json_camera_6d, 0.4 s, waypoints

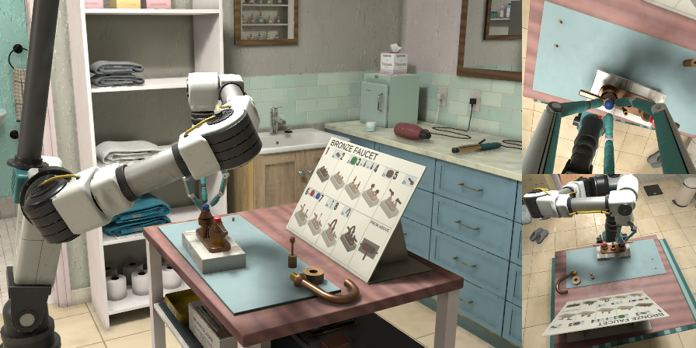R -144 70 1513, 1 97 25, 20 24 -95, 24, tips 0 -18 199, 16 10 200, -16 10 200. Base. Camera 581, -1 -97 -25
{"arm": {"position": [-0.144, 0.070, 1.513], "rotation": [0.980, -0.056, 0.193, 0.201, 0.243, -0.949], "gripper": 0.024, "thumb": [0.000, -0.018, 0.199], "index": [0.016, 0.010, 0.200], "middle": [-0.016, 0.010, 0.200]}, "base": [0.000, 0.000, 0.000]}

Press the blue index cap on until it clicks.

{"arm": {"position": [-0.144, 0.068, 1.512], "rotation": [0.980, -0.060, 0.192, 0.201, 0.241, -0.949], "gripper": 0.015, "thumb": [0.000, -0.013, 0.199], "index": [0.011, 0.007, 0.200], "middle": [-0.011, 0.007, 0.200]}, "base": [0.000, 0.000, 0.000]}
